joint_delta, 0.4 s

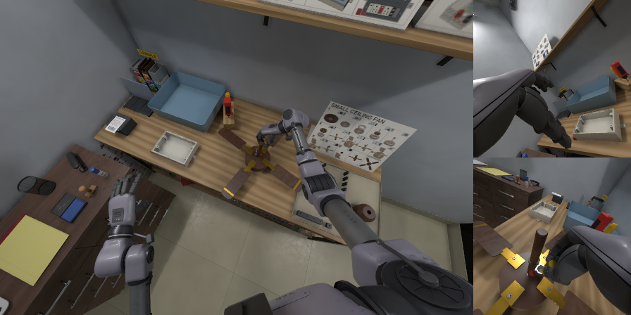R joints 33 16 61 55 -85 -52, 567 -283 161, -19 23 -95, 66 75 5, 11, tips 16 33 124, 21 57 125, 5 62 125, -11 54 122, -30 55 110. L joints -25 17 131 12 -23 4, 448 280 328, 70 -12 -71, -70 12 -71, 96, tips 15 12 123, 26 -105 124, 5 -106 125, -16 -106 122, -40 -102 103. Torso joints 625. Base. Head -18 66. Camera 216 -18 915, 39 -13 -91, -31 -95 0

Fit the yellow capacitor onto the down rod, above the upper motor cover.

R474459530430525496489t501506498i500498499m500495498r500500500l500501500 L500501500501501501500t500500500i500500500m500500500 B500500500 E501500
